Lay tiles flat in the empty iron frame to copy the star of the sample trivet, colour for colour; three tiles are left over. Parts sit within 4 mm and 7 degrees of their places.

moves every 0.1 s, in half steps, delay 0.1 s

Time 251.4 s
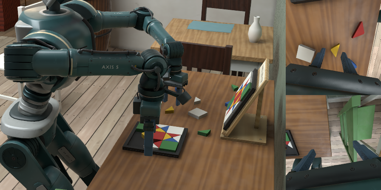C525 R512659505501600499491499400110e438600491 L535702656500600500418501557047e504635724

hold
hold
hold
hold
L498506499500500500492e503494497
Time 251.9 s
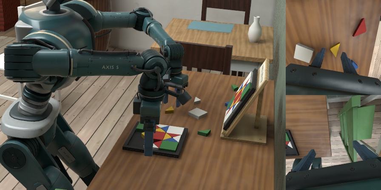C525 R512659505500600499491499400110e438599491 L535703656500600500418500557047e504636724

L496514501
L496520501
L497524501
L500522500
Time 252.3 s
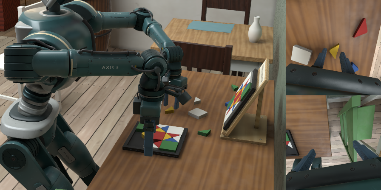C525 R512659505500600499491499400110e438600491 L534707657500600500418500557039e504636724

L500514500500500500481
L500506500
hold
hold
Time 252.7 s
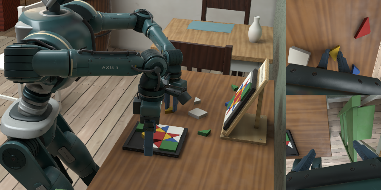C525 R512659505501600499491499400110e438600491 L534709657500600500418500557024e504637724

hold
L500498500
L500492500
L501478498
L498466493500502500500
L491458467500516500500
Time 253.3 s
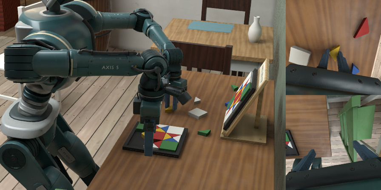C525 R512659505500600499491499400110e438600491 L534707656500600500418500557024e504636724

L483458436500534500500
L477470411500546500500
L473484397500554500500
L470496389500558500500
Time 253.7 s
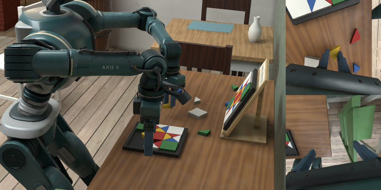C525 R512659505500600499491499400110e438600491 L531699645500600500431500573024e510634716

L470500389500558500500
L470500389500558500500
L470500389500558500500
L470500389500558500500
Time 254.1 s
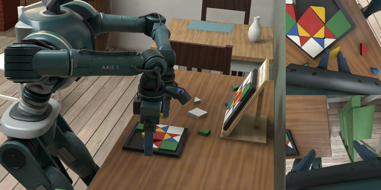C525 R512659505500600499491499400110e438600491 L525698621500600500469500595024e518634695

L469502391498556499500
L473504399498552499500
L476508413498546499500
L485514441500532500500
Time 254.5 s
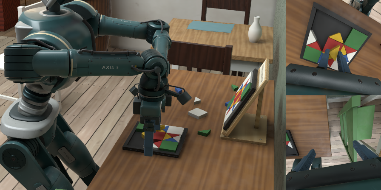C525 R512659505500600499491499400110e438600491 L518699598500600500510500600024e520635673

L492516469500516500500
L498510489498506499500
L499504496
hold
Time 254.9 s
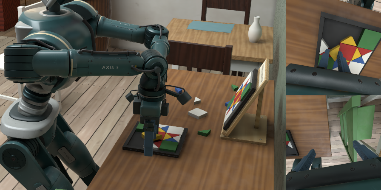C525 R512659505500600499491499400110e438600491 L516701589500600500525500597024e518637664

hold
hold
L499500502502500501500
L496504505
L495506502501500503500
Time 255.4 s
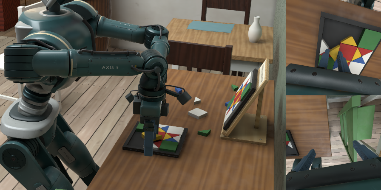C525 R512659505500600499491499400110e438600491 L516702589500600500526500597024e518637664

L497508501
L500508500
L500506500
L502506501
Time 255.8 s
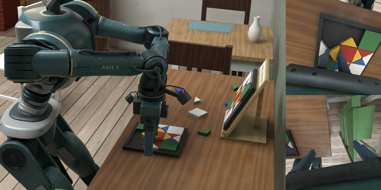C525 R512659505500600499491499400110e438600491 L515703590499600501525500597024e518638664

L502506501
L504508501
L502506501
L500506500
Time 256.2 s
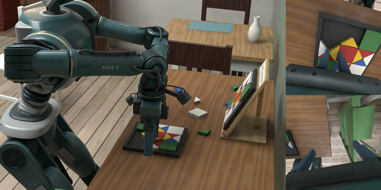C525 R512659505500600499491499400110e438600491 L516705590499600501525500597024e518639664

L500506500
hold
L500502500
hold
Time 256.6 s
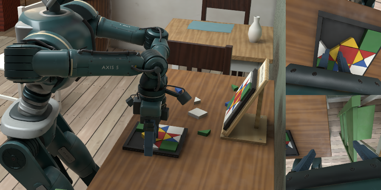C525 R512659505500600499491499400110e438600491 L516706590499600501525500597024e518639664

hold
hold
L500500500500500500510
L500500500500500500507
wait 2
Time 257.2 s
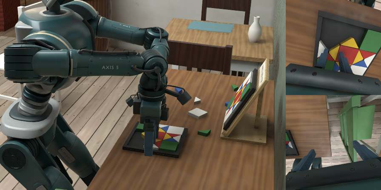C525 R512659505500600499491499400110e438600491 L516706590499600501525500597031e518639664

L499490502501500498500
L501472504499498497500
L502464529499486497500
L503470569500468500500
L504480599500454500500
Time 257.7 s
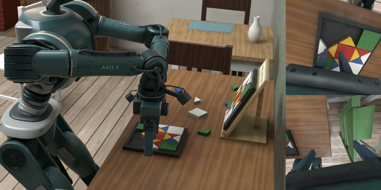C525 R512659505500600499491499400110e438600491 L516701592500600500521500598031e519637667

L507490615500448500500
L506496624500444500516
L506500625500442500500
L506502625500442500500e467488622
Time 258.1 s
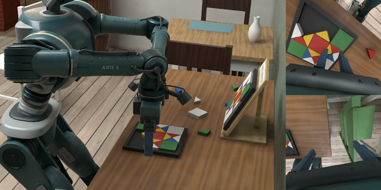C525 R512659505500600499491499400110e438600491 L517698612501600500490500600031e519635691

L504502625499444502500e455490620
L504500625499444502500
L506502625502444501500
L506500625502444501500
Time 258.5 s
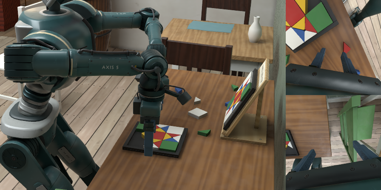C525 R512659505500600499491499400110e438600491 L518698642501600499445501584047e509633717

L504500625502442501500
L504504618500446500500
L505512610500450500500
L505518587500460500500
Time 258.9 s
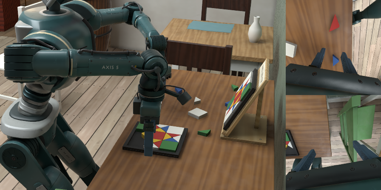C525 R512659505500600499491499400110e438600491 L519698666501600500418500558047e491632738

L504524553502476501500
L503522522502490501500
hold
L499502502
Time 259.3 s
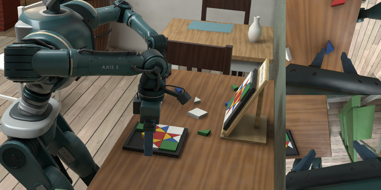C525 R512659505500600499491499400110e438600491 L520703681500600500407500536047e482633744

hold
hold
hold
L505506498500500500492
L510514495
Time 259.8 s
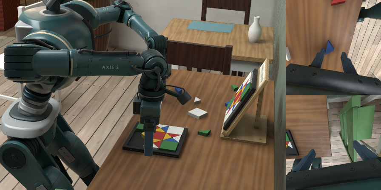C525 R512659505500600499491499400110e438600491 L520703682500600500407500536047e482633744

L512522496499500502500e513502492
L510524495e513500492
L508518496
L503514499498500499480
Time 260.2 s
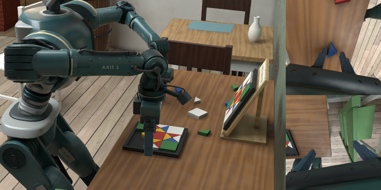C525 R512659505500600499491499400110e438600491 L522707681500600500407500536039e484633743

L500508500
hold
hold
hold
L500496500
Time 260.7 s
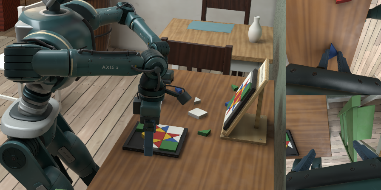C525 R512659505500600499491499400110e438600491 L523709680500600499407500536024e484634742

L500492500
L501478498
L496464492500494500500
L491456461500474500500
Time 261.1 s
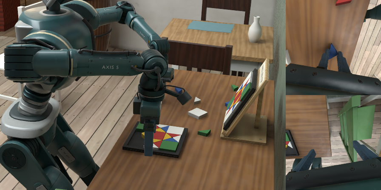C525 R512659505500600499491499400110e438600491 L523706680500600499407500536024e484633743

L484458426500452500500
L479472399500436500500
L475488387499428502500
L473498380499422502500e583514413
